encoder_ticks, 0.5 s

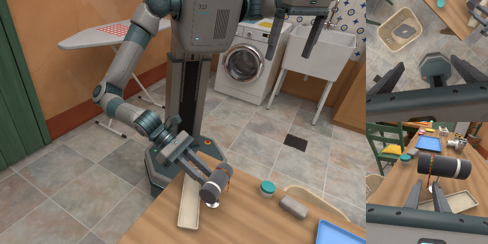R joints 20 35 -20 100 -116 44 -25, 715 -219 865, 69 59 -42, 65 -76 0, 28. L joints 114 24 -89 99 -67 96 -104, 553 67 1184, 0 0 -100, 0 -100 0, 128. Torso joints 717. Camera 1129 -483 1418, -76 29 -58, 31 95 8
2274,2449,1826,3190,725,2549,1765,28,3340,2322,1030,3175,1284,3146,869,128,717

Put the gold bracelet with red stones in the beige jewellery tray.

2274,2449,1826,3189,725,2549,1765,0,3340,2322,1030,3174,1284,3146,868,128,717
